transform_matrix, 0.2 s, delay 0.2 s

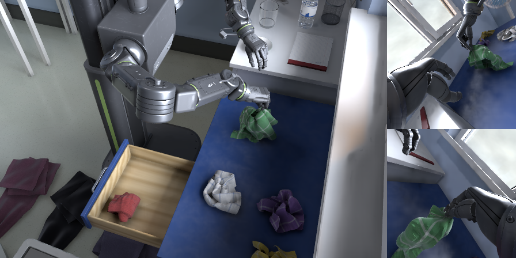R 514 -87 266, 22 13 -97, 84 48 26, 0, tips 14 37 105, 21 41 105, 5 40 106, -9 36 47, -18 35 43. L 456 96 279, 32 -27 -91, -69 58 -42, 40, tips 13 -13 105, 20 -65 106, 5 -65 105, -8 -34 56, -18 -33 50. Base. Camera 606 -992 1217, -23 60 -77, 95 32 -3
right matrix: -0.501 0.837 0.221 0.514 0.866 0.483 0.130 -0.087 0.002 0.256 -0.967 0.266; gripper: 0.000; thumb: 0.014 0.037 0.105; index: 0.021 0.041 0.105; middle: 0.005 0.040 0.106; ring: -0.009 0.036 0.047; little: -0.018 0.035 0.043
left matrix: -0.645 -0.695 0.319 0.456 -0.765 0.585 -0.271 0.096 0.002 -0.419 -0.908 0.279; gripper: 0.040; thumb: 0.013 -0.013 0.105; index: 0.020 -0.065 0.106; middle: 0.005 -0.065 0.105; ring: -0.008 -0.034 0.056; little: -0.018 -0.033 0.050
base: 0.000 0.000 0.000

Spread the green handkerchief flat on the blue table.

right matrix: -0.491 0.842 0.226 0.547 0.871 0.475 0.123 -0.113 -0.003 0.257 -0.966 0.221; thumb: 0.022 0.085 0.069; index: 0.012 0.019 0.092; middle: 0.001 0.016 0.087
left matrix: -0.644 -0.704 0.299 0.456 -0.765 0.593 -0.252 0.093 0.000 -0.391 -0.920 0.278; thumb: 0.013 -0.014 0.105; middle: 0.005 -0.066 0.105
